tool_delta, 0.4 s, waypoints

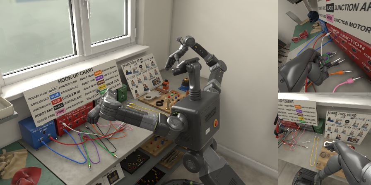R 253 642 1599, -15 79 -60, -70 34 62, 96, tips 15 -12 123, 21 106 124, 4 106 125, -13 107 122, -28 104 102. L -283 906 1276, -16 97 16, 71 0 70, 0, tips 18 -36 107, 19 -53 109, 7 -43 71, -10 -40 63, -22 -40 57. Base. Camera 974, 1 47 88, 100 -2 0

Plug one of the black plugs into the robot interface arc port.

R500500500500500500500t500500500 L506500454500500500500t501489494i502511493m500500498r500499497l501500498
